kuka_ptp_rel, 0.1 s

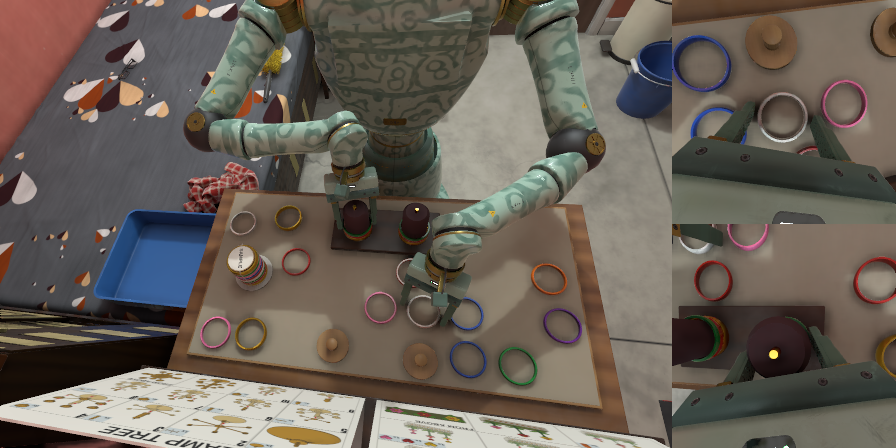R joints 79 32 -90 126 77 -106 -65, 447 -71 60, 41 10 -91, 23 -97 0, 68. L joints 69 23 -68 83 71 -85 -123, 628 88 25, 39 -17 -90, -39 -92 0, 78. Torso joints 243. Base. Camera 829 23 785, -45 -17 -88, -13 98 -12

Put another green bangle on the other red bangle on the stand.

R: PTP_REL {A1 -0.07, A2 -0.16, A3 0.00, A4 -0.24, A5 -0.10, A6 0.12, A7 -0.12}
R: GRIP(77.7)
L: PTP_REL {A1 0.01, A2 0.04, A3 -0.01, A4 0.16, A5 0.08, A6 -0.13, A7 0.14}
L: GRIP(64.5)
